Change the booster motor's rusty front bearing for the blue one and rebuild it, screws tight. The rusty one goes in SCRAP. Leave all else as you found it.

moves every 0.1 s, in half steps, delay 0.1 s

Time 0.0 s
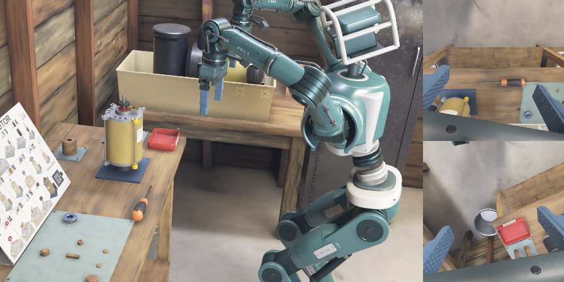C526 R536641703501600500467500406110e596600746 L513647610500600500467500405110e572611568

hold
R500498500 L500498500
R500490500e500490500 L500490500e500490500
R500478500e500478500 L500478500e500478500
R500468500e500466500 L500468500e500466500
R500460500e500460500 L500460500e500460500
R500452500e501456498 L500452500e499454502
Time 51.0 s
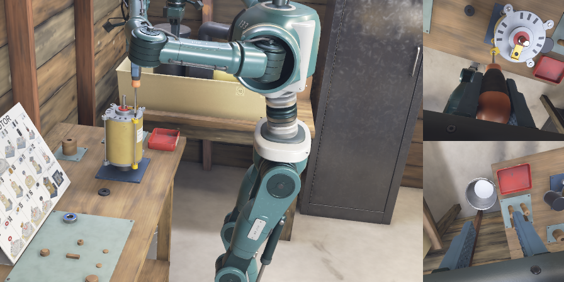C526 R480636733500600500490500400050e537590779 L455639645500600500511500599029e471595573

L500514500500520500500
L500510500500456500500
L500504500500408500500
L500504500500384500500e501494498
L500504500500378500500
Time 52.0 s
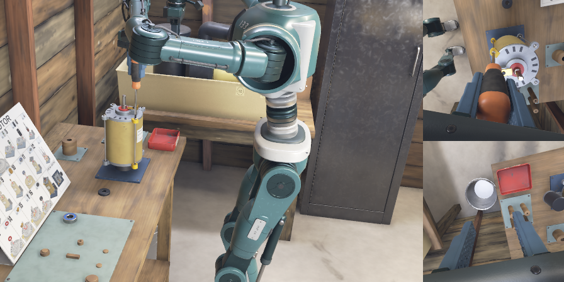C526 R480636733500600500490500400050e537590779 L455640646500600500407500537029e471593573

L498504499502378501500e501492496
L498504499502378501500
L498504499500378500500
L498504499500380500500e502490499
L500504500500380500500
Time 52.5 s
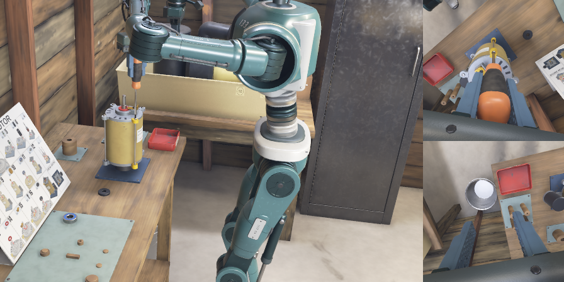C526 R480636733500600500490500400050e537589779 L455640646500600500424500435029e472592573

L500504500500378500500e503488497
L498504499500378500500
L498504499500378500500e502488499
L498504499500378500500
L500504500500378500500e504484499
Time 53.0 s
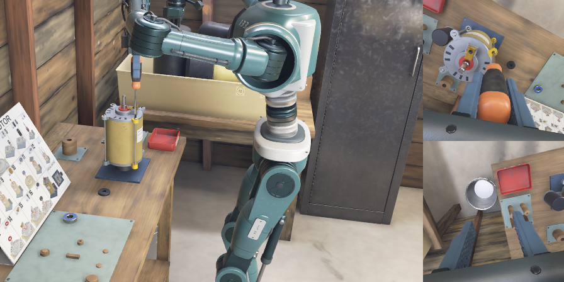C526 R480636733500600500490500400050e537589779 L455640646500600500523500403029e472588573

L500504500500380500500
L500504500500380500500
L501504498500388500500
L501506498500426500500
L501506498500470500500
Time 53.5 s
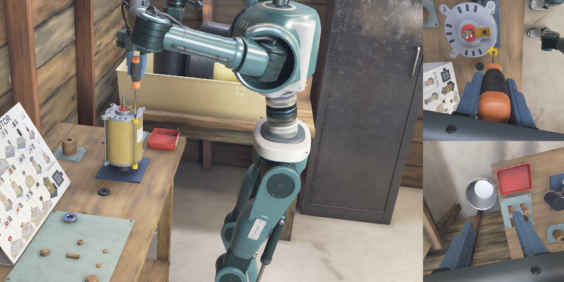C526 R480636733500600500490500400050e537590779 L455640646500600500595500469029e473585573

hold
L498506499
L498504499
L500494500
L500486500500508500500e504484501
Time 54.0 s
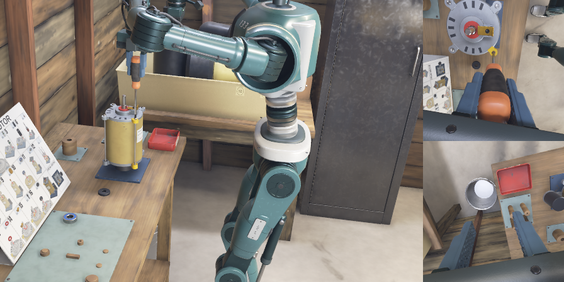C526 R480636733500600500490500400050e537590779 L455640646500600500597500475029e473585573

L500486500500548500500
L500492500500592500500
L500498500498614499500
L500500500498618501500
L500500500499620502500e498508499
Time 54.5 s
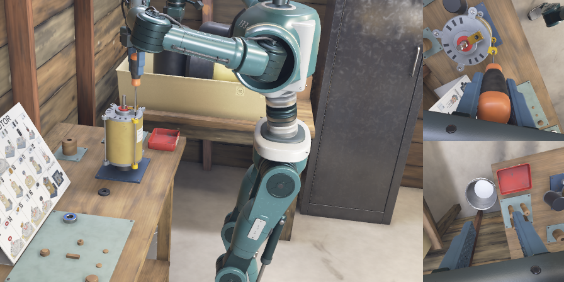C526 R480636733500600500490500400050e537590779 L455638646500600500561500421029e473585573

L500500500500620500500
L500498500498620499500
L500500500498620499500
L500500500500620500500e498510499
L500500500500620500500
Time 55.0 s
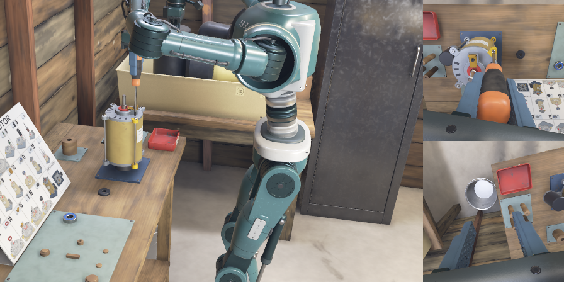C526 R480636733500600500490500400050e537590779 L455638646500600500458500409029e472589573

L502500499498618499500
L500500500498620499500e498512501
L500500500500620500500
L500500500500620500500e500504500
L500500500499618502500
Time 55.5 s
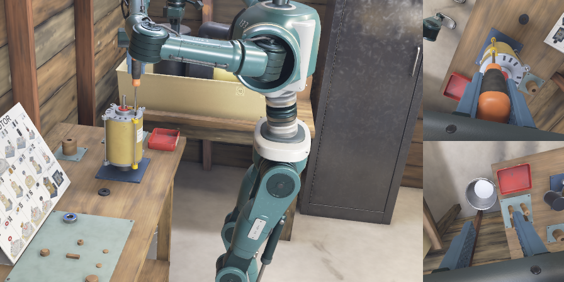C526 R480636733500600500490500400050e537590779 L455638646500600500400500495029e471592573

L500498500499620502500
L500500500498620499500
L500502500498620499500e498510499
L500502500500618500500
L500502500499620502500
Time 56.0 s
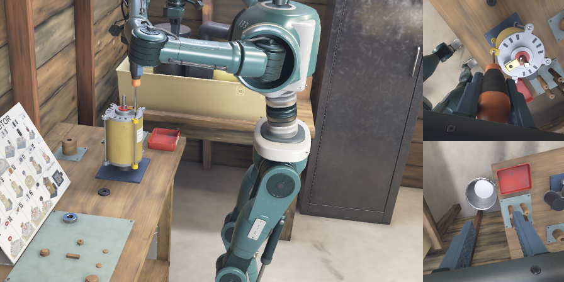C526 R480635733500600500490500400050e537590779 L455638646500600500449501586029e471595573

L500504500499620502500e499504502
L500504500500612500500
L500508500500572500500
L498512499500520500500
L500510500500456500500
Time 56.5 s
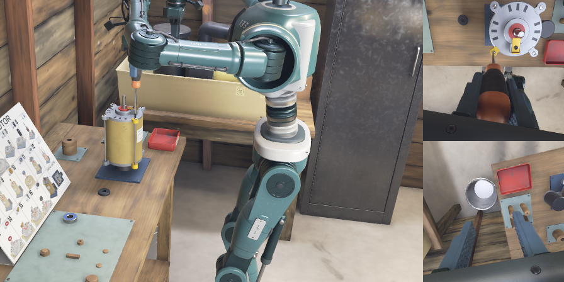C526 R480636733500600500490500400050e537590779 L455640646500600500531500595029e471597573

L500504500500408500500
L500504500500384500500e501494496
L500504500500378500500
L500504500500378500500
L500504500500378500500e502490501
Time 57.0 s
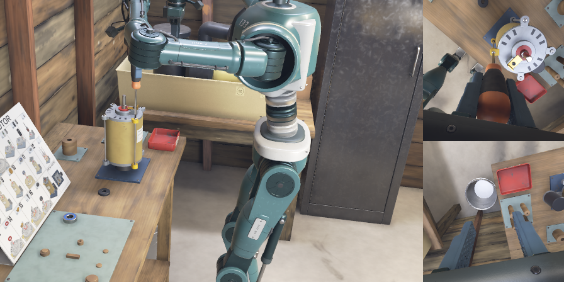C526 R480636733500600500490500400050e537589779 L455640646500600500448500586029e471596573

L500504500502378501500
L500504500502378501500
L500504500500380500500
L498504501500378500500e501492498
L498504499500378500500
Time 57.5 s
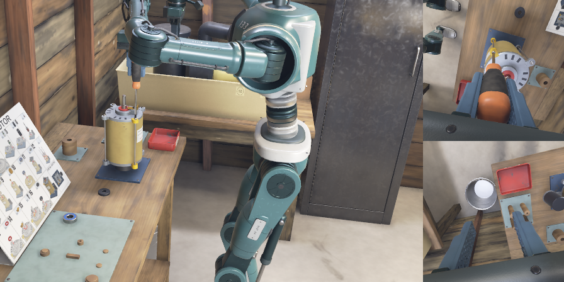C526 R480636733500600500490500400050e537590779 L455640646500600500400500495029e471594573

L498504499502378501500e502486499
L500504500502378501500
L500504500500378500500
L500504500500380500500
L498504499502380501500e502488501
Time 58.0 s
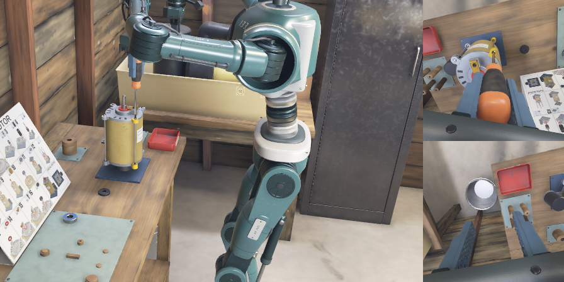C526 R480636733500600500490500400050e537590779 L455640646500600500459500409029e472592573

L498504499502380501500
L498504499500378500500
L498504499500378500500
L500504500500378500500e502488499
L501504498500380500500
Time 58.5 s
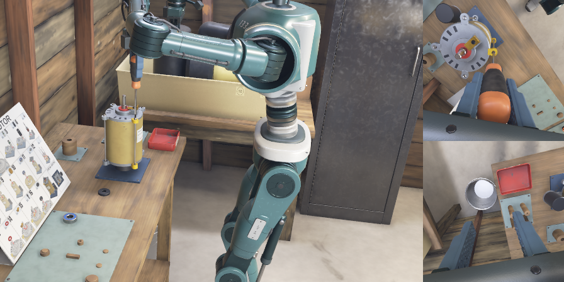C526 R480636733500600500490500400050e537590779 L455640646500600500561500421029e472589573

L501504498500386500500
L498504499500426500500
hold
hold
hold
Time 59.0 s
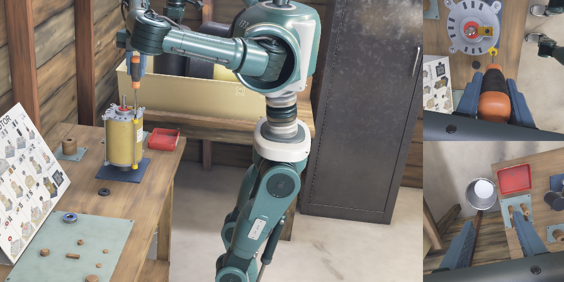C526 R480636733500600500490500400050e537590779 L455640646500600500597500474029e472587573

L501494498e502490501
L501486498499506502500e503484503
L500486500499546502500
L502492501500592500500
L500498500498616499500
L500500500498620499500e498510501
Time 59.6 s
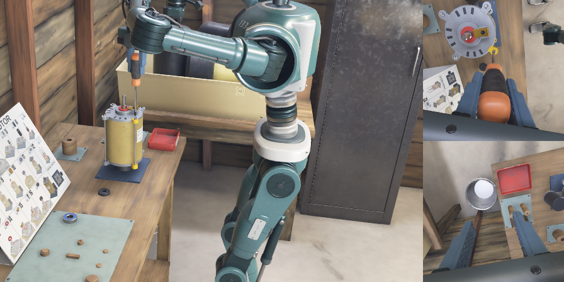C526 R480636733500600500490500400050e537590779 L455638646499600500583500444029e473587573

L500500500498618499500
L499498502500618500500
L500500500500620500500e498510499
L500500500498620499500
L500500500498620499500
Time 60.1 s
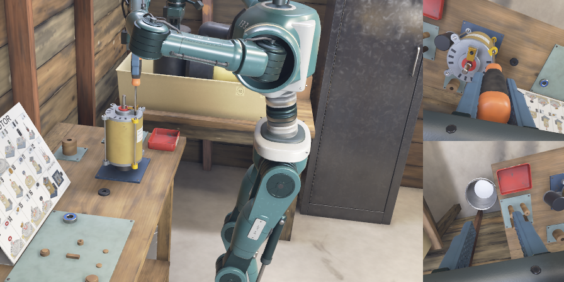C526 R480636733500600500490500400050e537590779 L455638646500600500489500401029e472590573

L500500500500620500500
L500500500500620500500e499510496
L500500500499618502500
L500500500498620501500
L502500501498618499500e499504504
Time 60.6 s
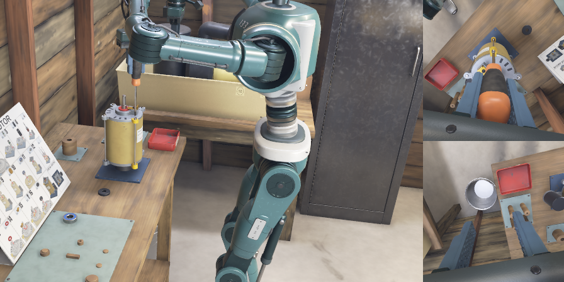C526 R480636733500600500490500400050e537589779 L455638646500600500407500463029e471593573

L500500500498620499500
L500500500500620500500
L500500500500620500500
L500500500500620500500e499502502
L500502500499620502500
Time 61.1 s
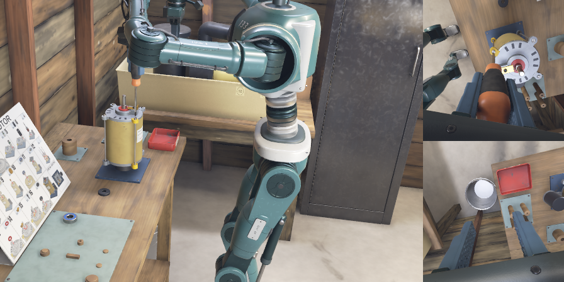C526 R480636733500600500490500400050e537590779 L455638646500600500424500565029e471596574

L501502498499620502500
L501502498498620499500
L498504499498612499500e499504504
L499508502500572500500
L500512500500520500500
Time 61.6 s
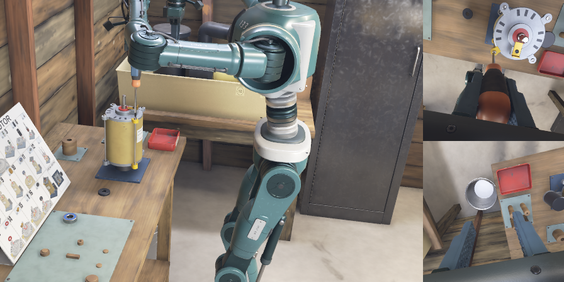C526 R480636733500600500490500400050e537590779 L455639645500600499521501598029e471597574

L501510498500456500500
L500504500500408500500
L500504500500384500500
L500504500500378500500e501492498
L500504500502378501500
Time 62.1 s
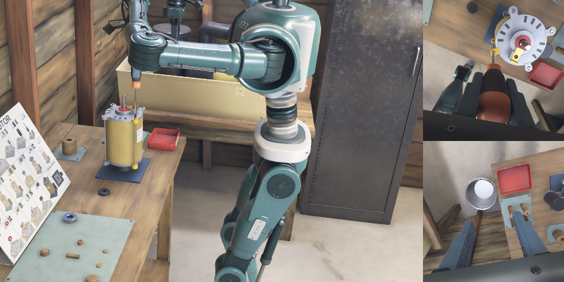C526 R480636733500600500490500400050e537590779 L455640646500600500479500598029e471598574

L500504500502380501500
L500504500500380500500
L498504501500380500500e501490502
L498504499500380500500
L500504500502378501500
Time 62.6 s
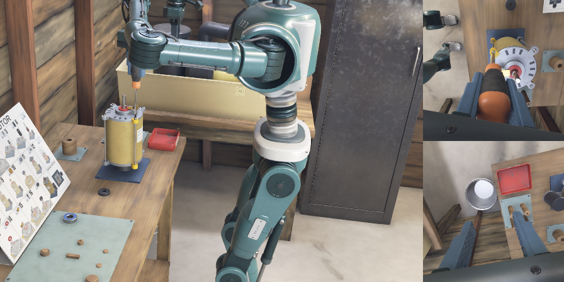C526 R480636733500600500490500400050e537590779 L455640646500600500404500526029e471596573

L500504500502380501500
L498504499500380500500e500492500
L498504501500380500500
L498504499500378500500e502486501
L500504500502380501500
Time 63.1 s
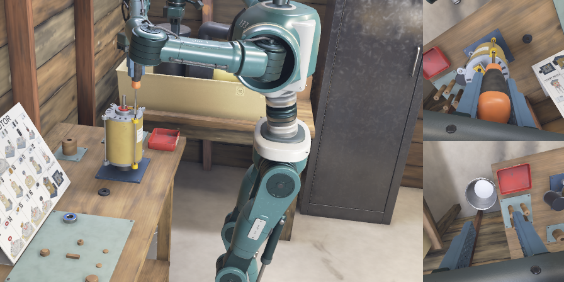C526 R480635733500600500490500400050e537589779 L455640646500600500432500426029e471594573

L498504499502380501500
L498504499500380500500
L498504499500380500500e501486502
L500504500500380500500
L500504500500380500500
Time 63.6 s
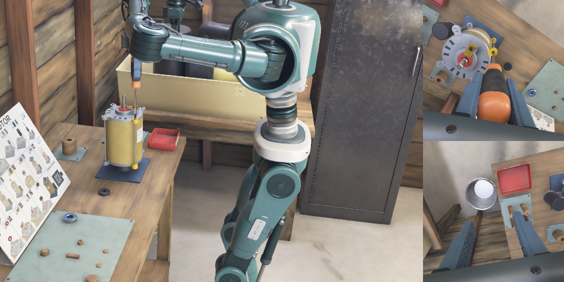C526 R480636733500600500490500400050e537590779 L455640646500600500533500406029e472591573

L498504499500380500500
L498504499500388500500
L500504500499428502500
L500504500499472502500
hold
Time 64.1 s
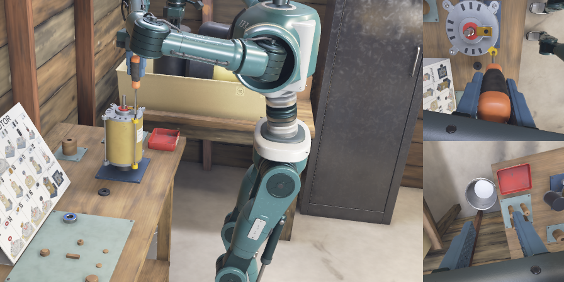C526 R480636733500600500490500400050e537590779 L455640646500600500596500472029e472589573

hold
L498494499
L498486499500508500500e502488499
L500484500500548500500e502490501
L502492501499594502500e499500502
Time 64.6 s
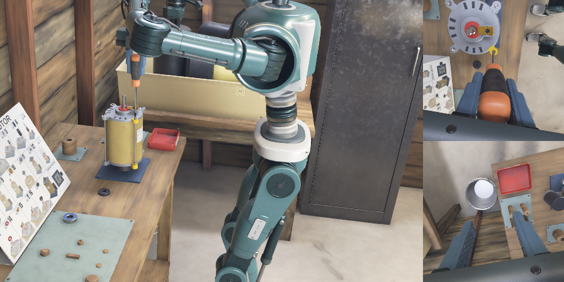C526 R480636733500600500490500400050e537590779 L455638646500600500595500469029e472588573

L500498500498616501500e498512501
L500500500498620499500
L500500500499618498500
L500500500500618500500e498508499
L500500500500618500500
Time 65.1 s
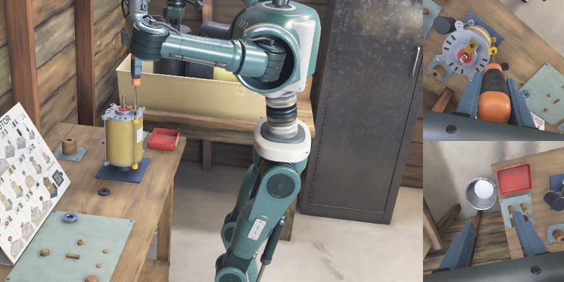C526 R480636733500600500490500400050e537590779 L455638646500600500522500402029e472591573

L502500501498620499500
L500500500498620499500
L500498500500620500500e499504502
L500500500500618500500
L500500500499618502500
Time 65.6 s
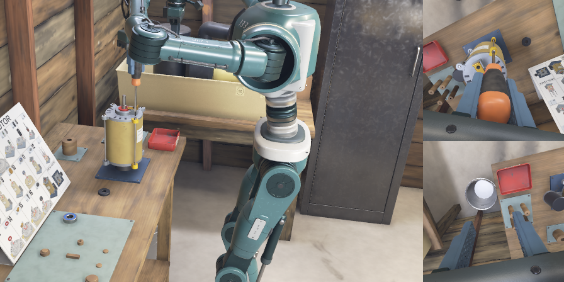C526 R480636733500600500490500400050e537590779 L455638646500600500424500435029e471593573

L500500500499620502500
L501500498498620499500e499502502
L500498500498620499500
L500498500500620500500
L500502500500620500500
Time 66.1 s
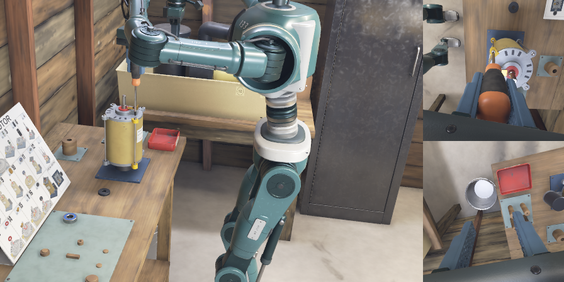C526 R480636733500600500490500400050e537590779 L455638646500600500407500537029e471595573

L501502498499618502500e499504502
L500502500499618502500
L500500500500620500500
L500502500498620499500e499504504
L500504500498612501500
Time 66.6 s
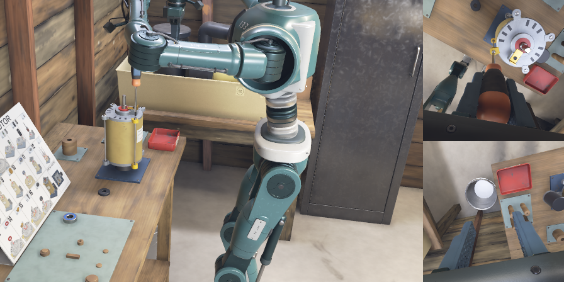C526 R480636733500600500490500400050e537590779 L455638645500600500490500599029e471598574

L500510500500572500500
L500512500500520500500
L498510499500458500500
L500506500500412500500
L500504500500390500500
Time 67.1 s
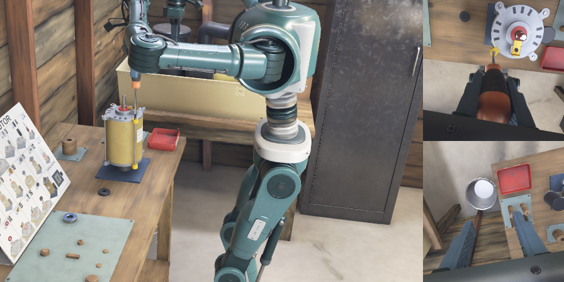C526 R480636733500600500490500400050e537590779 L455640646500600500511500599029e471599574

L500504500500386500500e501492498
L500504500500386500500
L500504500502384501500
L500504500502386501500
L498504499502386501500e501496496
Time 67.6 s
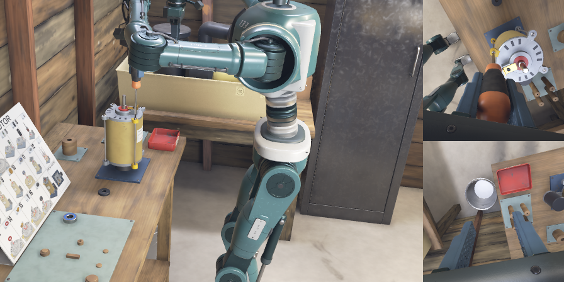C526 R480636733500600500490500400050e537590779 L455640646500600500421500561029e471598573

L498504499500386500500
L498504501500386500500e501494496
L499504502500386500500
L500504500502386501500e501494496
L500504500502386501500
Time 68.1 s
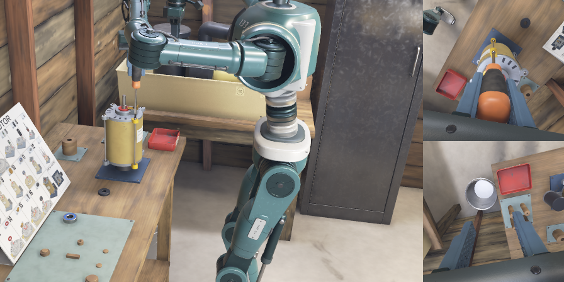C526 R480636733500600500490500400050e537589779 L455640646500600500407500464029e471596573

L498504499502386501500e502490501
L498504501500386500500
L498504499500386500500
L498504499502386501500
L498504499502386501500e502492494
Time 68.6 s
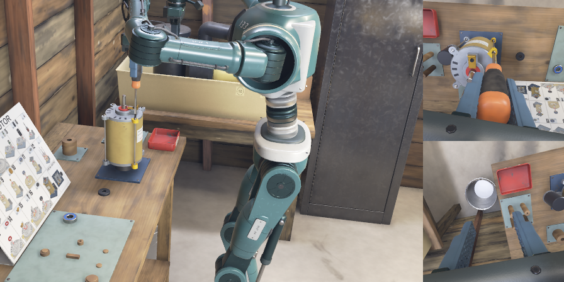C526 R480636733500600500490500400050e537590779 L455640646500600500482500402029e471594573

L500504500500386500500
L500504500500386500500
L500504500500386500500e502490501
L498504499500394500500
L498504499500432500500
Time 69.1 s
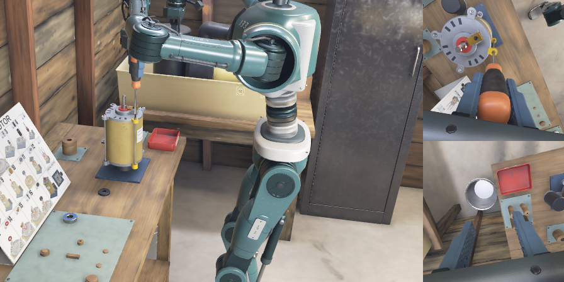C526 R480636733500600500490500400050e537590779 L455640646500600500575500434029e472592573

hold
hold
hold
L500494500
L500484500499508502500
L500476500499548502500
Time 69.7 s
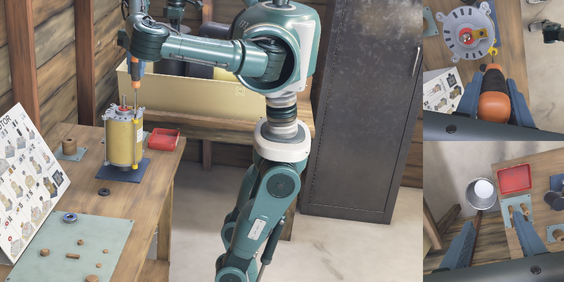C526 R480636733500600500490500400050e537590779 L455639646500600500586500450029e472591573

L502474501500590500500
L500476500498612499500e500498500
L499476502498618499500e500492506
L500476506498620499500
L503476511498618499500
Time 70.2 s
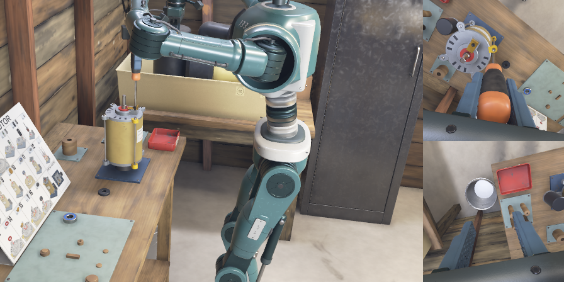C526 R480636733500600500490500400050e537590779 L455633646500600500518500402029e472590574

L503480518500618500500
L504486524500618500500e495500524
L504492530498618499500e494502527
L505496535498618501500e498486529
L506500539500618500500e500482531
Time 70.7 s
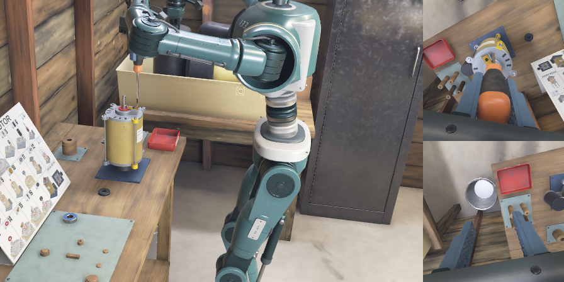C526 R480635733500600500490500400050e537589779 L456629652500600500422500437029e470590579

L506500539500618500500e498492535
L505500541500618500500e497502541
L503500540500618500500
L504500538500620500500
L504500537499620502500
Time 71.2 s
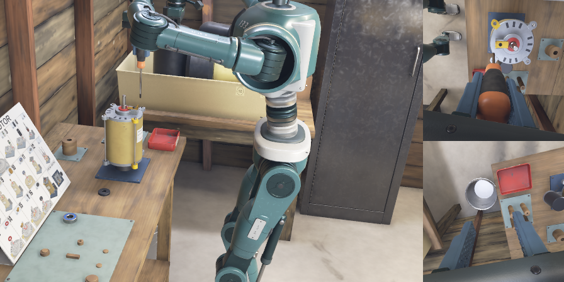C526 R480636733500600500490500400050e537590779 L457629662501600500408501538029e470589589

L505502533499620502500e500508529
L503506528500618500500e501504527
L502510521500618500500e500506521
L500514515500618500500e500510516
L500514506499618502500e498514506
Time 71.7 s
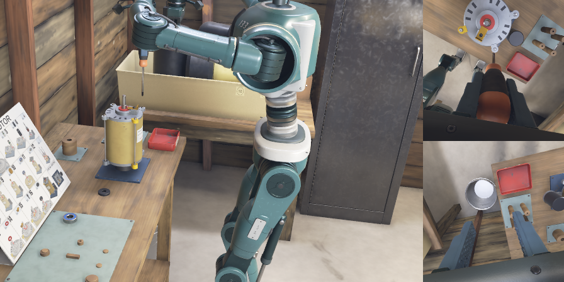C526 R480636733500600500490500400050e537590779 L458631670500600500491500600029e470591597

L499512502499618502500e498514499
L500512500500618500500e498512499
L500512500498610499500e499512498
L500508500500570500500e499506498
L502502501500528500500
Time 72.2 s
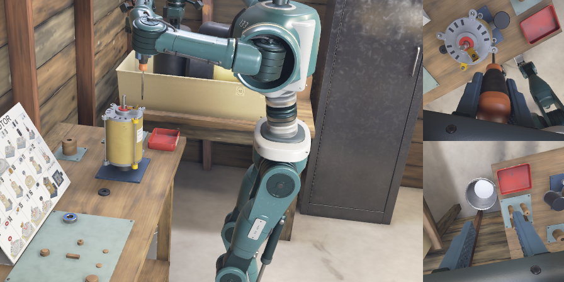C526 R480636733500600500490500400050e537589779 L457634670500600499580501560029e469595598

hold
L500500500
L500502500
L500514500
L500526500
L500528500
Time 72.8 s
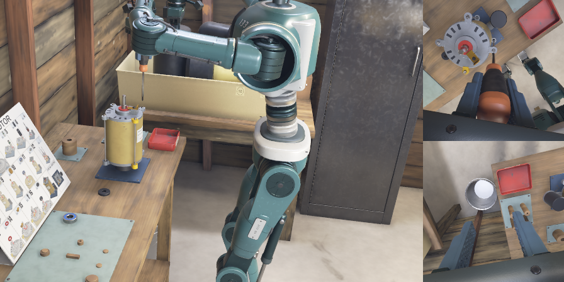C526 R480636733500600500490500400050e537589779 L458635670500600500583500556029e469595598

L500520500
L500516500
L500514500500492500500
L500508500500452500500
L500506500500406500500
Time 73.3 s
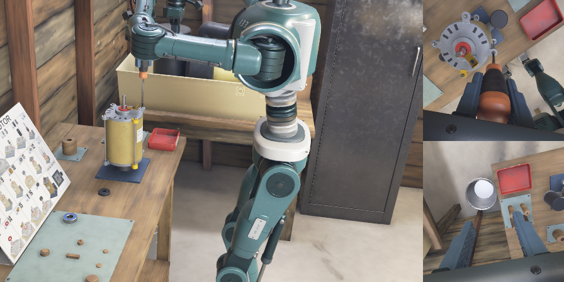C526 R480636733500600500490500400050e537589779 L458641670500600500582500558029e469598598

L500506500501382498500e500502500
L500506500501378498500
L500506500500378500500
L500504500500378500500e501494498
L500504500502376501500
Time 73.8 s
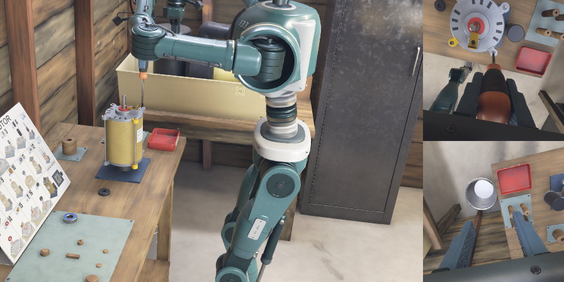C526 R480636733500600500490500400050e537590779 L458641670500600500498500600029e469599598

L500504500502376499500
L500504500501378498500
L500504500501378498500e500496500
L500504500500376500500
L500504500500378500500
